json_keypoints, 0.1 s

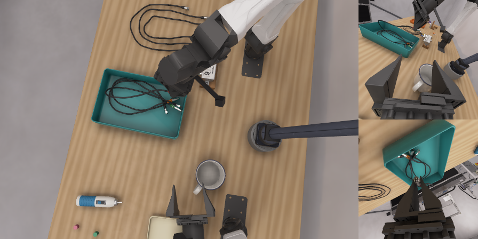R 305 -68 920, 51 18 -84, 13 95 29, 10. L 224 189 946, 22 -96 -17, -96 -24 14, 75. Camera 256 123 1628, 3 -16 -99, -99 -16 -1
{"right": {"points": [243.0, -89.7, 1020.9, 302.8, -82.2, 916.1, 306.7, -53.5, 924.7]}, "left": {"points": [197.9, 304.9, 966.1, 178.2, 178.1, 952.5, 269.5, 200.9, 939.4]}}

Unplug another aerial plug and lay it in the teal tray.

{"right": {"points": [261.6, -76.4, 984.6, 310.6, -75.4, 874.6, 314.8, -56.0, 878.5]}, "left": {"points": [197.9, 305.1, 966.0, 178.3, 178.3, 952.4, 269.6, 201.1, 939.3]}}
